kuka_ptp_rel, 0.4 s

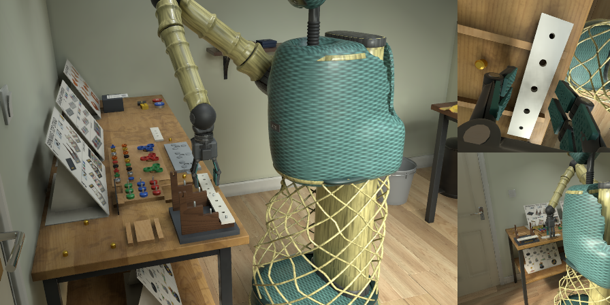R joints 133 15 41 136 -77 -39 19, 467 -21 36, 0 0 -100, -97 23 0, 60. Torso joints 541. Base. Camera 1031 1366 711, -40 -84 -36, -90 44 -3

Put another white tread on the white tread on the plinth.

PTP_REL {A1 -0.41, A2 -0.36, A3 -0.20, A4 -0.15, A5 -0.53, A6 0.29, A7 0.47}
